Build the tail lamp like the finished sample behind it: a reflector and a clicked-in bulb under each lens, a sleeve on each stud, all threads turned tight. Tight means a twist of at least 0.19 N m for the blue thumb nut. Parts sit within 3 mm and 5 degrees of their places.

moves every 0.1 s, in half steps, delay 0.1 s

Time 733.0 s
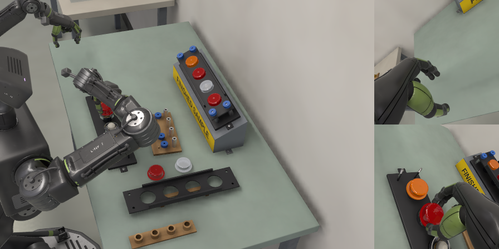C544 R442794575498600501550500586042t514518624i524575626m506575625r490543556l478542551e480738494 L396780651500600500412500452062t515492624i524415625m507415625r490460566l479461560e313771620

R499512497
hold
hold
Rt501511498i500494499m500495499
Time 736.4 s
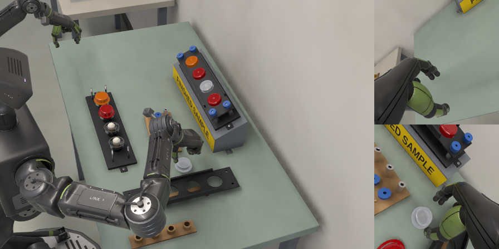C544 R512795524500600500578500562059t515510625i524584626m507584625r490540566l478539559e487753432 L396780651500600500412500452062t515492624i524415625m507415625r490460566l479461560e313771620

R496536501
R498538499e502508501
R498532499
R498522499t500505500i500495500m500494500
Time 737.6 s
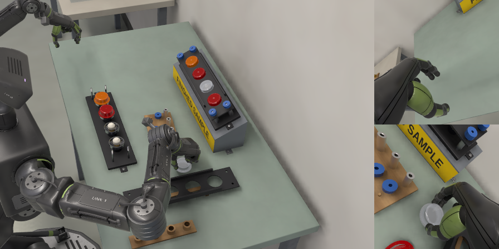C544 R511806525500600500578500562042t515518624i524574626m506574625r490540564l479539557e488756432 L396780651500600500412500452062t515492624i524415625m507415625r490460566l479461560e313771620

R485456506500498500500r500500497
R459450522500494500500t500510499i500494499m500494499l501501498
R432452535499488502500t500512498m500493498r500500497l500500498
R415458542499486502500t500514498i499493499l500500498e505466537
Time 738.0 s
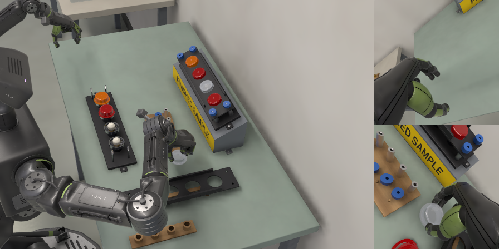C544 R505798528500600500576500565042t515517624i524573625m506574625r490540561l479539555e488753434 L396780651500600500412500452062t515492624i524415625m507415625r490460566l479461560e313771620

R410466544500486500500t501513498i499494499r500501497l500500498e503462547
R407474546500484500500t501511498i499495499m500494499l500501498
R407478546500484500500t501513498
R407480546500484500500t501511498r500501499l500501499
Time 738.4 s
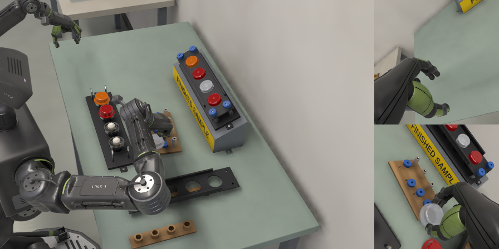C544 R485791538500600500568500573042t515517624i524573625m506574625r490541558l479540552e489746444 L396780651500600500412500452062t515492624i524415625m507415625r490460566l479461560e313771620

R407480546500484500500t501513498i499494499l500501499
R407482546499484502500t501514498m500493498r499501499e493468573
R407484546501484503500t501516498i499493499m500492498r499501499l500501499e486464575
R410488544502486501500r500501499
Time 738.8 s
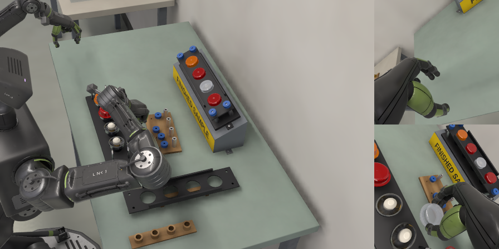C544 R463787550500600499558501581041t515518624i524573625m506574625r490542556l478541551e488737463 L396780651500600500412500452062t515492624i524415625m507415625r490460566l479461560e313771620

R417490540502486501500t501513498i499494499m500493498r500501499
R439492531500490500500t500511498i499495499m500494498
R460494519500494500500
R481496506r500501500
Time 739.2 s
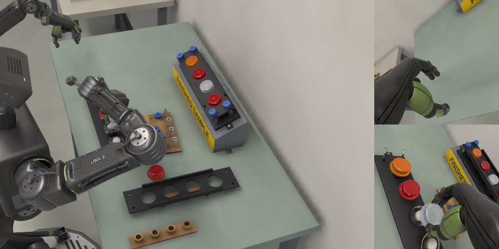C544 R450786557500600499552501585042t515517624i524573625m506574625r490543556l478542550e485734474 L396780652500600500412500452062t515492624i524415625m507415625r490460566l479461560e313771620

R496498499501498503500
Rt501513498i500494499
Rt501514498m500493498
R501500498t501516497i499493499m500492498
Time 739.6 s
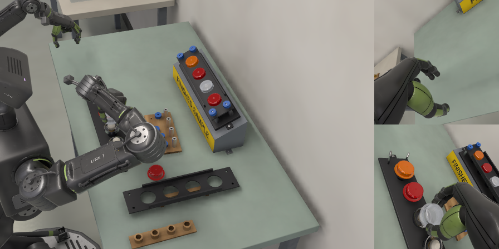C544 R448786557499600500551501586042t514517624i524573625m506574625r490543556l478542550e485734476 L396780651500600500412500452062t515492624i524415625m507415625r490460566l479461560e313771620

R500512500t501513498i499494499m500493498
R500524500497500501500t501511498i499495499m500494498
R500532500497500503500
R499536502496500505500m500494499
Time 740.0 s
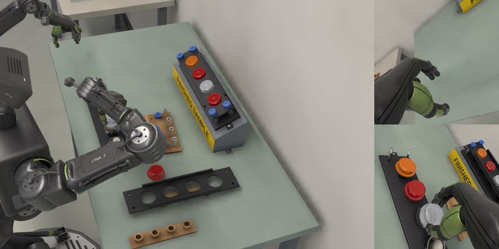C544 R448789558499600498551502586042t515517624i524573625m507574625r490543556l478542550e485735477 L396780651500600500412501452062t515492624i524415625m507415625r490460566l479461560e313771620

R500534500t501513498
R501524498t501515498i499494499m500493499
R499512497t501516498i499493499m500492498
hold
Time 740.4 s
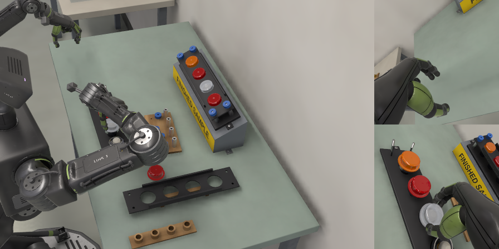C544 R448796558497600497551504586041t515518624i524573625m507574625r490543556l478542550e486739479 L396780651500600500412500452062t515492624i524415625m507415625r490460566l479461560e313771620

Rt500511498i499495499m500494498
hold
hold
R501498496t501507499i500497499m500496499
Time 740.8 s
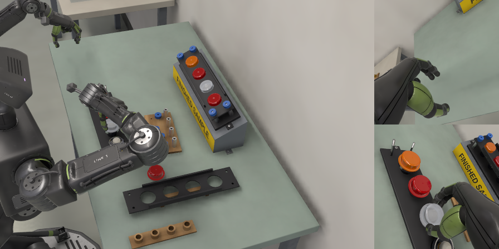C544 R448796558497600497551504586042t514517624i524573625m507574625r490543556l478542550e486739479 L396780651500600500412500452062t515492624i524415625m507415625r490460566l479461560e313771620

R501496496t500501500i500499500m500499500e496492499
R501494498t500499500i500502500m500502500
R501490498t500497500i500504500m500504500
R501478498t500493500i500509500m500508500r500499501l500499501
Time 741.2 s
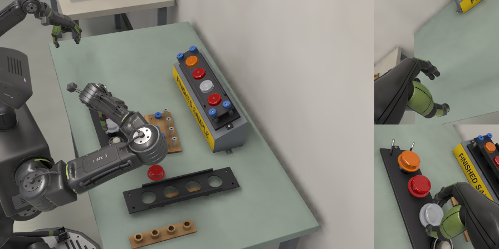C544 R448796558497600497551504586045t514515624i524575625m507576625r490543556l478542550e486738478 L396780651500600500412500452062t515492624i524415625m507415625r490460566l479461560e313771620

R507466492t500498500i500503500m500503500r500499502
R530462468501500498500t501496500i500506500m500505500r500498506l501498505
R553466441r500499504l501499504
R567482425503502499500l500500504
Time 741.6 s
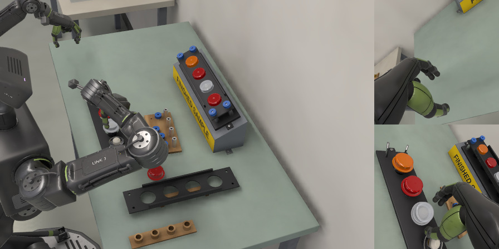C544 R452789554498600497551504586056t515511624i524582625m507582625r490541560l478540554e486737473 L396780652500600500412500452062t515492624i524415625m507415625r490460566l479461560e313771620

R575496419503502497500r500500502l500499504e511524388
R575506419503500497500l501499504e502530385
R574508421503500497500r500500502
R575514419r500500502
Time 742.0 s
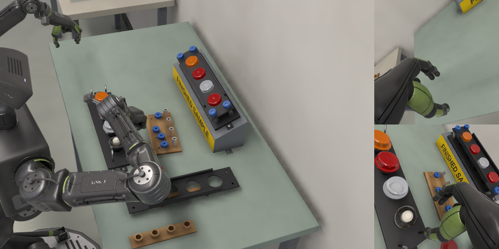C544 R468789537499600500552500586060t515509624i524584625m507583625r490541563l479539559e489742449 L396780651500600500412501452062t515492624i524415625m507415625r490460566l479461560e313771620

R574518421t500501500r500500502
R571522424498502499500r500500502
R565522431
R549520447r500499501
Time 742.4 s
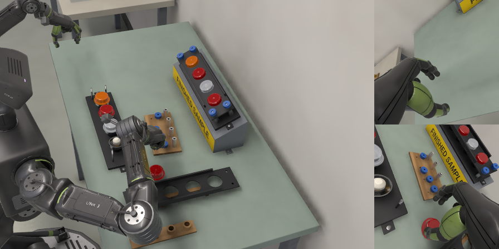C544 R483793520500600500552500585059t515510624i524584625m507583625r490541565l479539559e484752426 L396780651500600500412501452062t515492624i524415625m507415625r490460566l479461560e313771620

R533514464
R516506484
hold
hold
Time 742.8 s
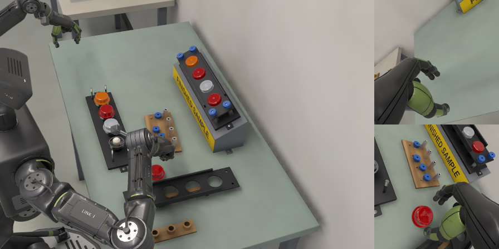C544 R489795514500600500552500585059t515510624i524584625m507584625r490540566l479539559e480757417 L396780651500600500412501452062t515492624i524415625m507415625r490460566l479461560e313771620

hold
R501498498
R500506500e499494497
R499518502
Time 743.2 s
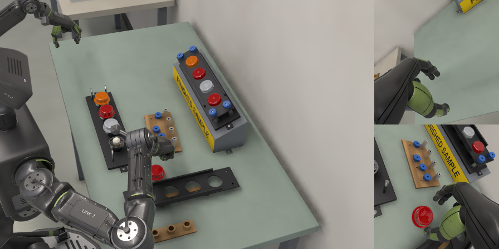C544 R489796514500600500552500585059t515510624i524584625m507584625r490540566l479539559e480757417 L396780651500600500412501452062t515492624i524415625m507415625r490460566l479461560e313771620

R499530502
R499538502
R500536500
R500530500
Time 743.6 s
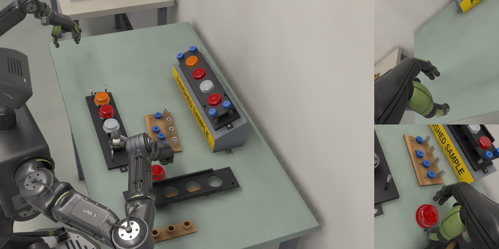C544 R489802515500600500552500585059t515510624i524584625m507584625r490540566l479539559e481758418 L396780651500600500412501452062t515492624i524415625m507415625r490460566l479461560e313771620

R501520498t500512500i500488500m500488500
R501508498
R501502498t500511500i499489500m500490500
Rt500502500i499500500m500501500
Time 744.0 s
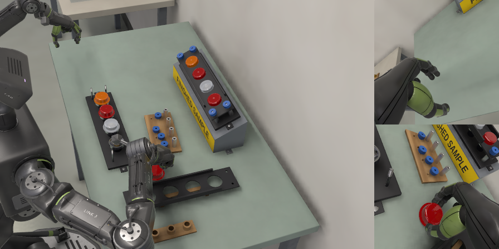C544 R489806515500600500552500585043t515517625i524575626m507574626r490540566l479539559e481760418 L396780651500600500412501452062t515492624i524415625m507415625r490460566l479461560e313771620

Rt501509498i499499499m500499498r500500498l500501498
Rt501514497i499496499m499496498r500500497l500500497
Rt501512498r500500497l501500497
R497488503500502500500t500513498i499491499m500492499r500500497l501500498
R493466508500504500500r500500497l501501498
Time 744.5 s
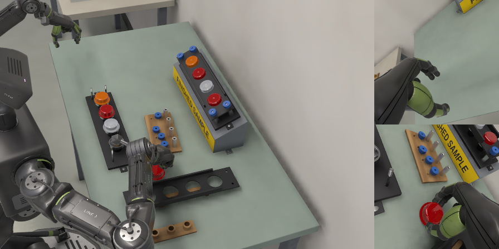C544 R489806515500600500552500585042t516520624i524577625m506576625r490540563l479539557e481760418 L396780651500600500412501452062t515492624i524415625m507415625r490460566l479461560e313771620

R481446525502512501500r500500497l500500498
R466438548502524501500r500500497l500500498
R450438564500532500500e533434599
R440440569500536500500t501514497r500501498l500501498e525422617
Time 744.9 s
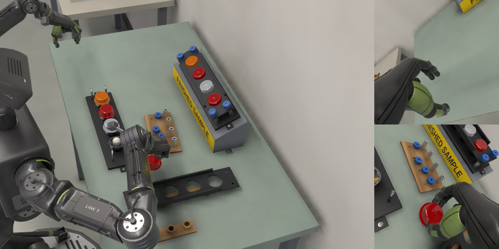C544 R485797521500600501561500580041t515519624i524575625m506574625r491540559l479539554e484755425 L396780651500600500412501452062t515492624i524415625m507415625r490460566l479461560e313771620

R433450562500538500500e512424624
R424464553500538500500e498426623
R419478541502538501500r499501499l500501499
R419492530502536501500
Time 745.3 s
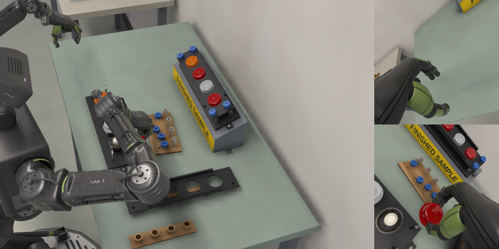C544 R471786534500600500580500560041t515519624i524575625m506574625r491541558l479540552e487738451 L396780652500600500412500452062t515492624i524415625m507415625r490460566l479461560e313771620

R431500519500530500500
R452502512500520500500t500514498r500501499l500501499
R473500506501512503500
R489500501
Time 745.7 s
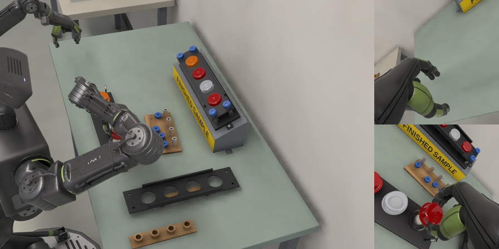C544 R456786540501600500591499541041t515519624i524575625m506574625r490542557l478542551e483729471 L396780652500600500412500452062t515492624i524415625m507415625r490460566l479461560e313771620

hold
hold
hold
R501510498
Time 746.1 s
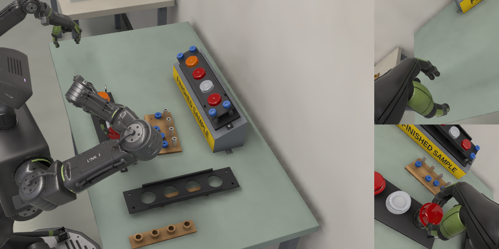C544 R455786540500600501592500539041t514519624i524575625m506574625r490542556l478542551e482728473 L396780651500600500412500452062t515492624i524415625m507415625r490460566l479461560e313771620

R501524498498500499500
R501534498
R501536498
R501532498
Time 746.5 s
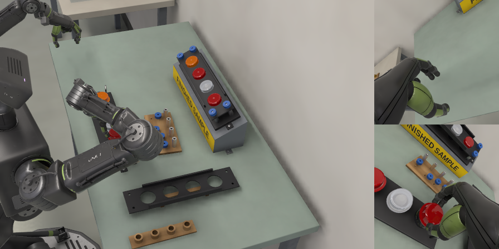C544 R455791540500600499592500539041t514519624i524575625m506574625r490542556l478542551e483730475 L396780651500600500412501452062t515492624i524415625m507415625r490460566l479461560e313771620

R501524498
R499512497
hold
hold
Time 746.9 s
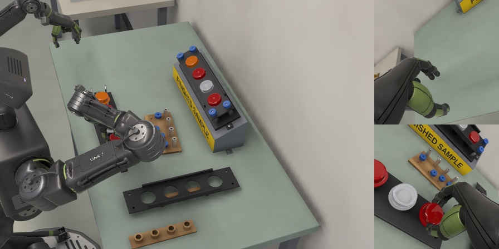C544 R455796540500600500592500539041t514519624i524575625m506574625r490542556l478542551e484733477 L396780651500600500412500452062t515492624i524415625m507415625r490460566l479461560e313771620

hold
Rt501507499i500497499m500496499 L513498485500502500500t500488500i500512500m500512500
R501496498t500501500i500499500m500499500 L530500472
R501494496t500498500i500502500m500502500 L550502455500504500500t500489500i500512500m500512500
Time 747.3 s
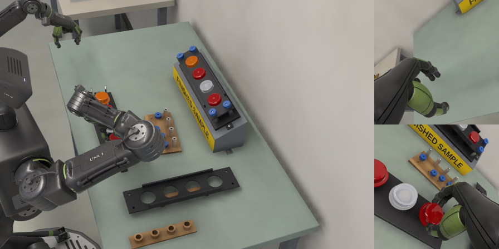C544 R454796540500600500592500539042t515518624i524575625m506575625r490542556l478542551e484733477 L398780650500600500412500453049t515486625i524421626m507421625r490460566l479461560e313771620

R503490497t500496500i500504500m500504500 L565504443500506500500t500490500m500505500
R503478497t500493500i500508500m500508500r500499502l500499501 L574504436500508500500i500506500m500505500
R508464494i500506500r500497503l501497503e493480483 L577504432500508500500t500497500m500505500
R534458480498502499500t500497500i500503500m500504500r500499506l500499504e501486452 L577506431500508500500t501499500m500502500
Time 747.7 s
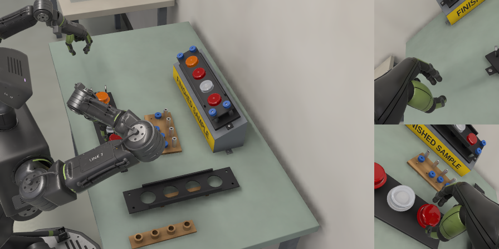C544 R455793540500600500592500539054t514512624i524582625m506581625r490541557l478541551e484732475 L412781638500600500410500457029t515475625i524431626m507430625r490460566l479461560e320766624

R562458464500504500500r500499504l500499503e511500421 L578506429500508500500t501493498i499505499m500504499r500500499l500500499
R583470451499506502500r500500503l501499505e516518404 L579504427501510498500t500499500i500501500m500501500r500501500l500501500
R593480446500506500500t501500500r500500502l501499504e511524401 L578504429501508498500
R594486444500506500500r500500502l501500504 L577506431498508499500
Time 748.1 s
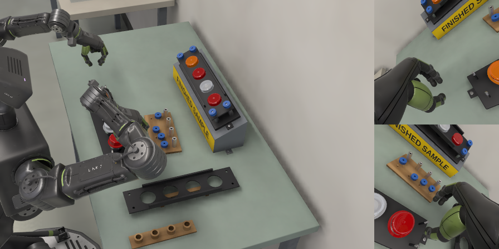C544 R469785532499600499593501536058t514511624i524583625m506583625r490540562l479539557e485732460 L428783622500600501407500463022t515472624i523435625m507434625r490460566l479461559e333760630

R592484444501506498500r500500502l500500502 L577504432498508499500i500499500r500499500
R586486436501508498500r500500502 L575504432500508500500e586468507
R579488427500508500500r500500502 L575504430501508498500e589466499
R569488417500508500500 L576504428501508498500e592470494
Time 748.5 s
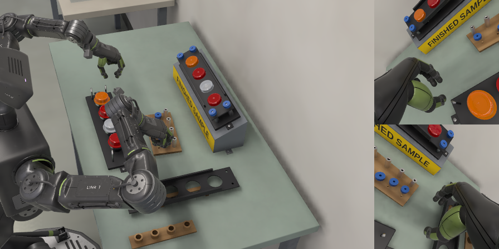C544 R489782519500600500595500531058t515510624i524583625m506583625r490540565l479539560e485739440 L445784608499600500405500468025t515473625i524433625m507433625r490460566l479461560e352753632

R561488409500506500500 L575506430500508500500e594476491
R551490403501506498500 L575506432500508500500e593480484
R545492401499508497500 L575506432499508497500e594484476
R542492402498508499500 L575504432499508497500
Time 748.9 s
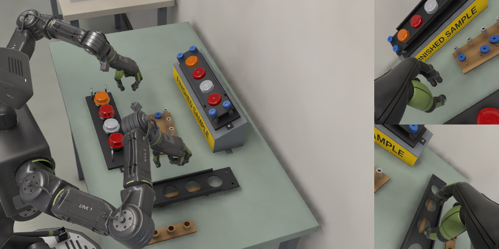C544 R502781499500600500596500527058t515510624i524583625m506583625r490540566l479539560e479747420 L462786593499600500403499474025t515473625i524433625m507433625r490460566l479461560e372748630

R542492402500508500500 L575504432500508500500
R539492405500506500500 L575506432500508500500
R536494415498506499500 L574506434501508498500
R527494435 L574504434499508497500e579494450
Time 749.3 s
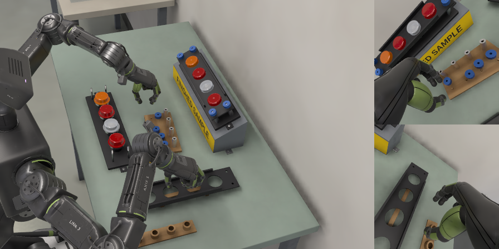C544 R511779478499600500598501522058t515510624i524583625m506583625r490540566l479539560e470757405 L479788577499600500402499480025t515473625i524433625m507433625r490460566l479461560e392746622

R516494459 L572504435499508497500e574494446
R506494481500502500500 L568506440501508498500e571500443
R499496496 L562506445500506500500
L545502458500504500500
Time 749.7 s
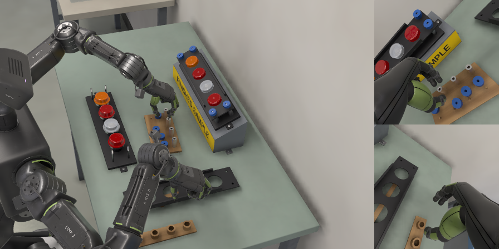C544 R515779470499600500598501520058t515510624i524583625m506583625r490540566l479539560e465761400 L495789563499600500401499486025t515473625i524433625m507433625r490460566l479461560e409745611

L528500473499504497500
L513498487
hold
hold
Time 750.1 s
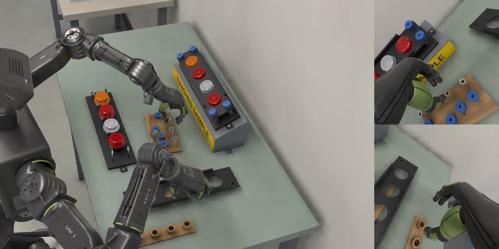C544 R514779470499600500598501520058t515510624i524583625m506583625r490540566l479539560e465761400 L501790558500600500401500488025t515473625i524433625m507433625r490460566l479461560e416746604

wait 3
R495498503 L495498503
hold
R495496503
L496498501
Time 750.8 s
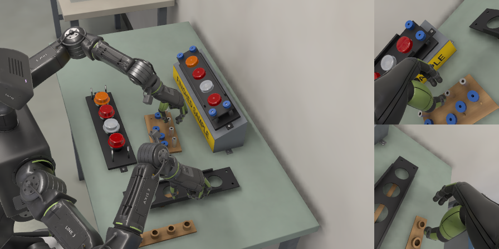C544 R514779470499600500598501520058t515510624i524583625m506583625r490540566l479539560e465761400 L501790558500600500401500488025t515473625i524433625m507433625r490460566l479461560e416746604

hold
hold
L497510501
L496526501
L496538501
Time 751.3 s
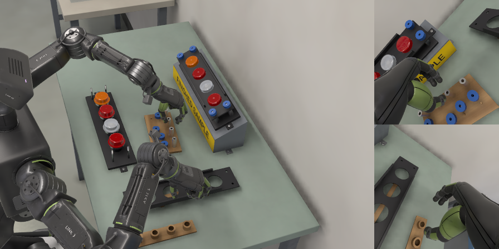C544 R514779471499600500598501520058t515510624i524583625m506583625r490540566l479539560e466761400 L501791558500600500401500488025t515473625i524433625m507433625r490460566l479461560e416747605

L495540503
L495534503
L497524501t500494500i500505500m500505500e503504499
L498514499e503500497
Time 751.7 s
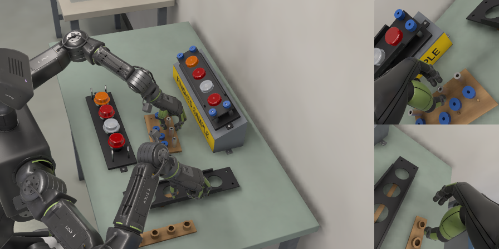C544 R514779471499600500598501520058t515510624i524583625m506583625r490540566l479539560e466761400 L500799558500600500401500488025t515473625i524433625m507433625r490460566l479461560e416751606

L498506499t500494500i500505500m500505500
Lt500495500i500505500m500505500
Lt500495500i500505500m500505500
Lt500495500i500506500m500505500
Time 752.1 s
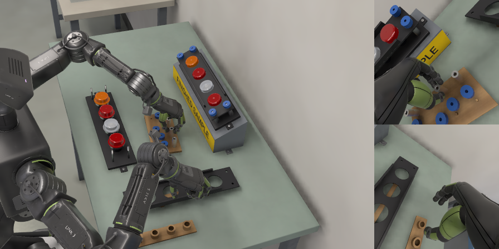C544 R514779471499600500598501520058t515510624i524583625m506583625r490540566l479539560e465761400 L500802558500600500401500488012t515466625i524439626m507440625r490460566l479461560e416751606

Lt500496499i500502499m500501499
Lt501491497i499503498m499503498r500500498l500499499
Lt501486495i498505498m499506497r500500497l501500497
Lt501485495i498507498m499507497r500500497l501500497
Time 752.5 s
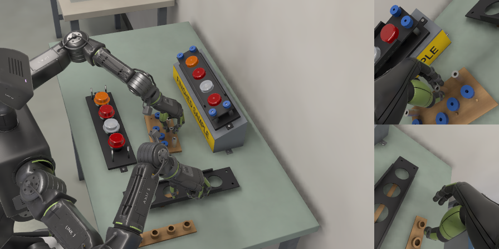C544 R514779471499600500598501520058t515510624i524583625m506583625r490540566l479539560e466761400 L500802558500600500401500488008t515465625i524442625m506441625r490459566l479461559e416751606

Li499508497m500508496r500500497l501500497
L496494501m500508497r500500497l501500497
L496476501r500500497
L494458498502502501500i498507498r500500497l500500498
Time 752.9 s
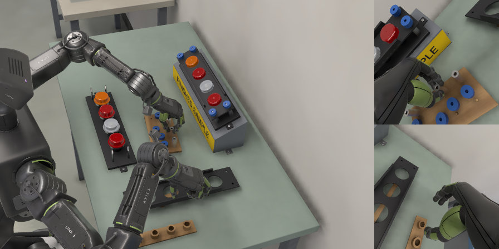C544 R514779471499600500598501520058t515510624i524583625m506583625r490540566l479539560e466761400 L500802558500600500401500488006t516463624i524443625m506442625r490460562l479461555e416751606

L487452494502510501500
L481456487501520498500r500499497l500499498
L478470489501530498500
L478482489500536500500
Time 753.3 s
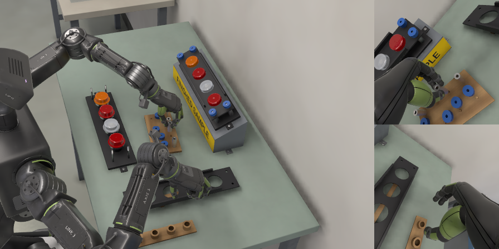C544 R514779470499600500598501520058t515510624i524583625m506583625r490540566l479539560e465761400 L498793557500600501400500495006t516463624i524442625m506442625r490460558l479461553e414748606

L478490489500538500500t500486495r499499499l500499499
L477490486498538499500
L476490484500538500500
L475492486500538500500r500499499l500499499e493506508
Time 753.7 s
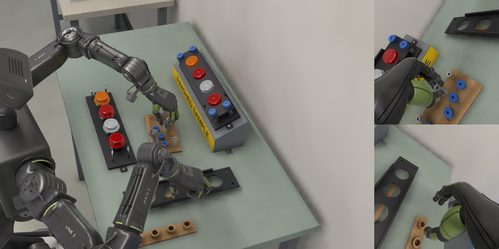C544 R514779471499600500598501520058t515510624i524583625m506583625r490540566l479539560e466761400 L494790554500600500403500523006t516463624i524442626m506442625r490458557l479459551e412750610

L477492486500538500500
L477492488500538500500
L477492486500538500500
L477492486500538500500
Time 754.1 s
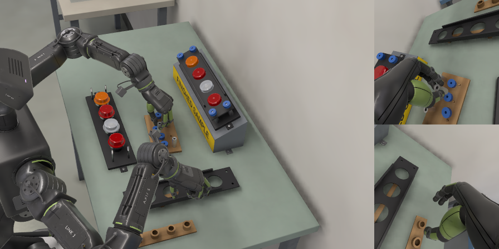C544 R514779470499600500598501520058t515510624i524583625m506583625r490540566l479539560e466761400 L489789551500600501414500550006t516463624i524442626m506442625r490458556l478458551e410752612

L477492486500538500500
L477492486500538500500
L475492486500536500500
L475492486500536500500t499487495r500499500
